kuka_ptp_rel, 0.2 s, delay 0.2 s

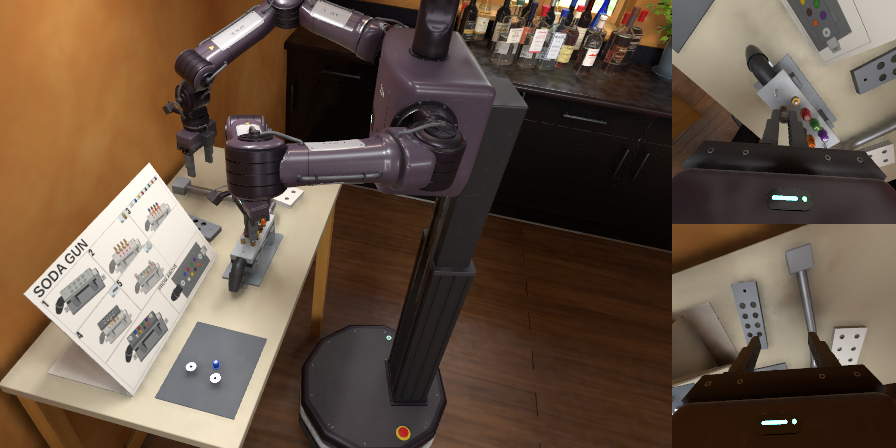R joints 103 29 -124 79 -65 16 -13, 565 -202 1016, 0 0 -100, -45 -89 0, 68. L joints 93 17 -111 102 -70 -1 24, 409 28 984, 0 0 -100, 49 -87 0, 12. Torso joints 858. Base. Camera 314 929 1812, -9 -75 -66, -100 5 9

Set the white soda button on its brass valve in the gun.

L: PTP_REL {A1 -0.21, A2 -0.12, A3 -0.09, A4 -0.05, A5 0.11, A6 -0.20, A7 0.06}
L: GRIP(0.1)
